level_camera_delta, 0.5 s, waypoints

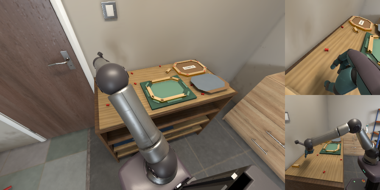R -192 512 700, -18 91 36, 87 -2 49, 20, tips 15 22 124, 16 71 126, 6 43 74, -10 40 66, -21 39 59. Base. Camera 603, 0 73 68, 100 0 0

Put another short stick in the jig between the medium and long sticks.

R381513498510516507501t500499500i500500500m500499500r500500500l500500500 B500500500
